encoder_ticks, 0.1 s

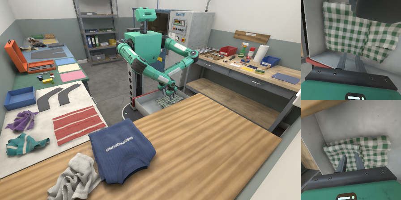R joints 86 11 -123 94 -93 40 83, 502 57 780, -3 29 -96, -1 -96 -29, 27. L joints 82 11 -124 113 71 -80 109, 373 63 773, 3 31 -95, 0 -95 -31, 29. Torso joints 661. Base. Camera 1293 -809 1555, -66 49 -58, 58 81 3
3029,2174,651,3118,994,2506,2995,27,2978,2170,642,3336,2853,1143,3287,29,661,0,0,2048

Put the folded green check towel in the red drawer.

3084,2192,650,3163,1023,2557,3002,31,2997,2178,668,3359,2869,1140,3289,29,660,0,0,2048
